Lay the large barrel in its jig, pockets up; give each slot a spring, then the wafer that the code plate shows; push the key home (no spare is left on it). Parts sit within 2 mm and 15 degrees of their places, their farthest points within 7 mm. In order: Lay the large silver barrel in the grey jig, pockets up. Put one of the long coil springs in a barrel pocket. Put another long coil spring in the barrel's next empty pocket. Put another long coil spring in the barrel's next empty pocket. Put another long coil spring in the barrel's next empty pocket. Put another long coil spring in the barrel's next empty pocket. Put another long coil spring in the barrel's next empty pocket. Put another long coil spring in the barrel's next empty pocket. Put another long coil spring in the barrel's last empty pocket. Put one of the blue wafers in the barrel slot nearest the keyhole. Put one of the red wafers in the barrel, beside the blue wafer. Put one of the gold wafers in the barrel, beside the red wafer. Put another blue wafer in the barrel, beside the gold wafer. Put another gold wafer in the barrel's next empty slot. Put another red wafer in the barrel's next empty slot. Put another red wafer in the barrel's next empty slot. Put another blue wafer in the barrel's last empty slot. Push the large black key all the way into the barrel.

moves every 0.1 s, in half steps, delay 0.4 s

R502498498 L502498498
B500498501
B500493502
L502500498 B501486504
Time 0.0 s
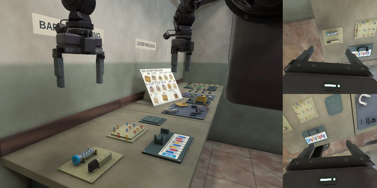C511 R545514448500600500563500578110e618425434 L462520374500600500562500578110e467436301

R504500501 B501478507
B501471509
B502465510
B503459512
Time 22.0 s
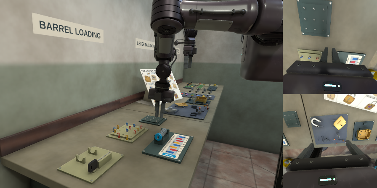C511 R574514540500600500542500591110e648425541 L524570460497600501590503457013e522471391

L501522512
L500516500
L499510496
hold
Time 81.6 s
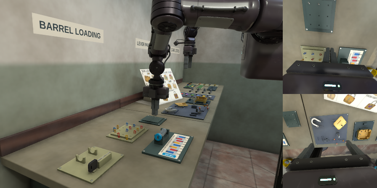C511 R574514540500600500542500591110e648425541 L520565451500600500590501457002e521468384

L514504430
L510510451
L506514472
L504512489
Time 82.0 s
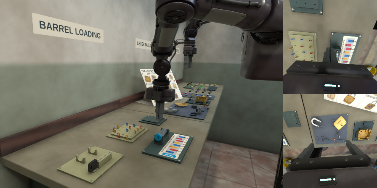C511 R574514540500600500542500591110e648425541 L523564429500600500590500457002e524466361

L502508498
L500506500
hold
hold
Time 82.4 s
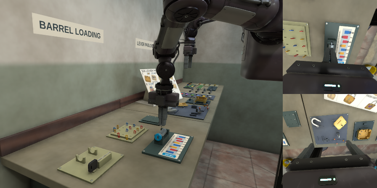C511 R574514540500600500542500591110e648425541 L525566422500600500590500457002e526467354

hold
hold
hold
L502500502
hold
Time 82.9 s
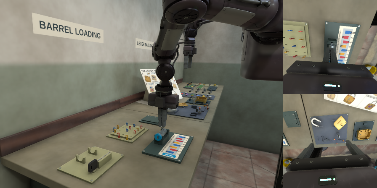C511 R574514540500600500542500591110e648425541 L525567422500600500590500457002e526468354

hold
hold
L502502498
L500504498
L500504498
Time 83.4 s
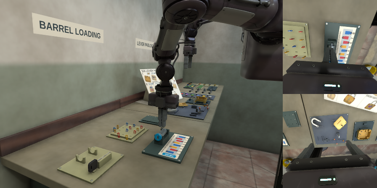C511 R574514540500600500542500591110e648425541 L525567422500600500590500457002e526468355

L502504498
L503506497
hold
L502502500
L500502500
